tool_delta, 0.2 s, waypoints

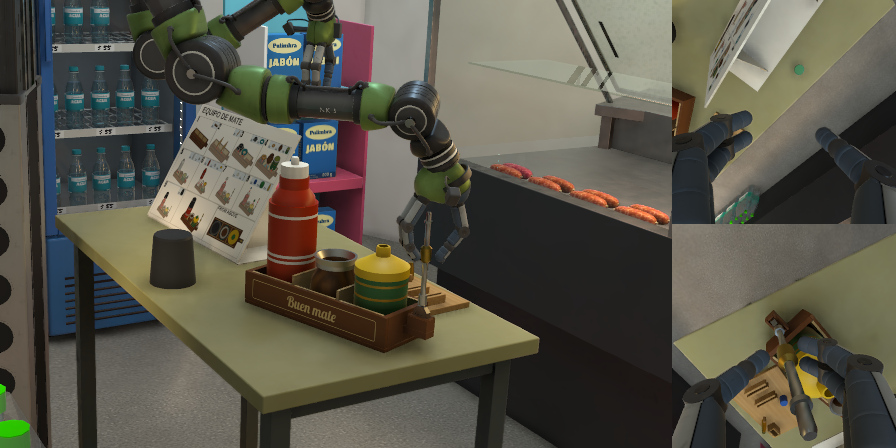R 172 496 1583, -13 99 0, -97 -13 -21, 29, tips 0 -23 146, 12 22 147, -12 23 147. L -19 324 2183, 0 100 0, 35 0 94, 64, tips 0 41 146, 12 -40 147, -12 -40 147. Base. Camera 666, 1 28 96, 100 -5 0

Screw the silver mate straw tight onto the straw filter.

R499501500499508436500t500500500i500500500m500500500 L500500500500500500501t500500500i500500500m500500500 B500500500
